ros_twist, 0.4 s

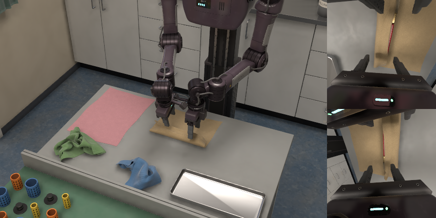R 420 -65 914, -32 0 -95, 95 -1 -32, 53. L 437 54 899, 4 -1 -100, -100 1 -4, 70. Base. Camera 1699 501 2069, -71 -33 -62, -41 91 -1

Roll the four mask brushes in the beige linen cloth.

right_twist: {linear: {x: -0.002, y: 0.001, z: -0.001}, angular: {x: 0.01, y: 0.10, z: 0.00}}
right_gripper: {position: 0.050}
left_twist: {linear: {x: 0.000, y: -0.001, z: -0.005}, angular: {x: 0.00, y: 0.03, z: 0.00}}
left_gripper: {position: 0.070}
cmd_vel: {linear: {x: 0.000, y: 0.000}, angular: {z: 0.000}}
